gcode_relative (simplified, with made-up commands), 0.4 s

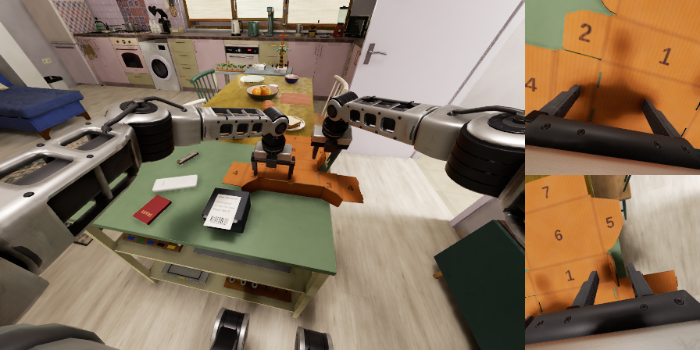R 654 -100 57, 29 -1 -96, 0 -100 1, 50. L 574 69 15, 13 0 -99, 2 -100 0, 110. Base. Camera 119 16 432, 72 14 -68, 19 -98 0

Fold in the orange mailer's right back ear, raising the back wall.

T1 G91 G1 X0.2 Y1.0 Z-0.1 A0.0 B-0.3 C0.0 S0.5
T2 G91 G1 X0.0 Y0.0 Z0.0 A0.0 B0.0 C0.0 S110.0
